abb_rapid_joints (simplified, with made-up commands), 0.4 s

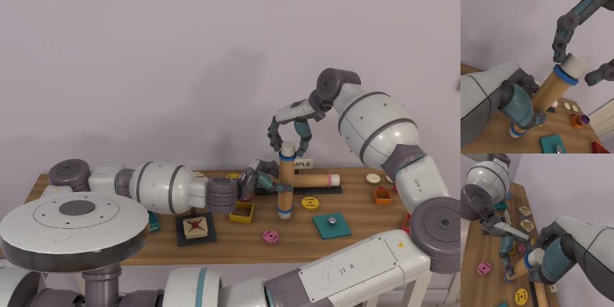R joints 14 110 40 100 132 -70 -36, 654 -408 272, 1 0 -100, 54 84 0, 46, tips 21 24 153, 34 91 154, 9 91 154. L joints 123 5 -88 110 21 -68 150, 656 -399 142, 17 -88 -45, -98 -18 -1, 36, tips 22 -29 153, 34 -85 154, 9 -86 154. Torso joints 275. Camera -388 -297 1015, 81 5 -59, 3 -100 -3
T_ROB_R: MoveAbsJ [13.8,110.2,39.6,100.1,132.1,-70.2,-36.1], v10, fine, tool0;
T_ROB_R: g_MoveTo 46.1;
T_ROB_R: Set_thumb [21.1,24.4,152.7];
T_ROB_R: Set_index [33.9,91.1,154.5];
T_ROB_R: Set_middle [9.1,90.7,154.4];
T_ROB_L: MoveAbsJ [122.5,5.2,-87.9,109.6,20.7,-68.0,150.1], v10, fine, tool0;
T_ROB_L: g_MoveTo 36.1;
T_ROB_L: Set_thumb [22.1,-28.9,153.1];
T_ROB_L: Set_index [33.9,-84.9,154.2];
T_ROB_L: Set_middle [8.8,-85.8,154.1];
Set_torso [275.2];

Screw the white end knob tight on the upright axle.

T_ROB_R: MoveAbsJ [-1.9,119.4,48.7,85.7,149.1,-93.8,-83.1], v200, fine, tool0;
T_ROB_R: g_MoveTo 46.2;
T_ROB_R: Set_thumb [20.9,23.9,152.8];
T_ROB_R: Set_index [33.2,91.6,154.5];
T_ROB_R: Set_middle [9.2,90.6,154.5];
T_ROB_L: MoveAbsJ [122.3,5.1,-88.1,109.5,20.6,-67.9,150.1], v10, fine, tool0;
T_ROB_L: g_MoveTo 21.3;
T_ROB_L: Set_thumb [23.1,-66.0,141.1];
T_ROB_L: Set_index [31.9,-66.2,149.2];
T_ROB_L: Set_middle [8.5,-67.7,148.0];
